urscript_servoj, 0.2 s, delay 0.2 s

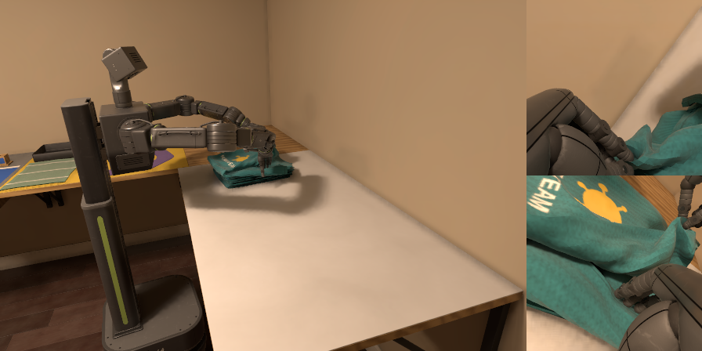R joints 94 42 -108 87 116 -43 -36, 564 -123 74, 0 0 -100, 36 93 0, 81, tips 12 -10 103, 18 89 104, 3 89 105, -10 90 102, -23 85 87. L joints 91 33 -97 92 52 -35 47, 639 29 147, 28 -19 -94, -78 52 -34, 0, tips 12 -30 103, 18 -39 104, 3 -37 104, -10 -38 103, -23 -40 92. Torso joints 677. Base. Camera 48 -1414 601, 35 86 -37, 92 -39 -5
servoj([1.6398, 0.7301, -1.8812, 1.5216, 2.0193, -0.7434, -0.6357]) # right
rq_move(0) # right
set_thumb([0.012, -0.010, 0.103]) # right
set_index([0.018, 0.089, 0.104]) # right
set_middle([0.003, 0.089, 0.105]) # right
set_ring([-0.010, 0.090, 0.102]) # right
set_little([-0.023, 0.085, 0.087]) # right
servoj([1.5796, 0.5841, -1.6939, 1.6060, 0.9101, -0.6100, 0.8156]) # left
rq_move(255) # left
set_thumb([0.012, -0.030, 0.103]) # left
set_index([0.018, -0.039, 0.104]) # left
set_middle([0.003, -0.037, 0.104]) # left
set_ring([-0.010, -0.038, 0.103]) # left
set_little([-0.023, -0.040, 0.092]) # left
set_torso([0.677])
set_base([0.000, 0.000, 0.0000])

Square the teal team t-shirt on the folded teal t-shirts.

servoj([1.6362, 0.6909, -1.8787, 1.4967, 2.0124, -0.7424, -0.6149]) # right
set_thumb([0.013, -0.011, 0.103]) # right
set_middle([0.003, 0.091, 0.105]) # right
set_ring([-0.010, 0.089, 0.102]) # right
set_little([-0.024, 0.087, 0.086]) # right
servoj([1.5798, 0.5841, -1.6941, 1.6051, 0.9115, -0.6092, 0.8144]) # left
set_thumb([0.017, -0.058, 0.089]) # left
set_index([0.015, -0.022, 0.095]) # left
set_middle([0.004, -0.030, 0.100]) # left
set_base([0.000, 0.000, 0.0001])
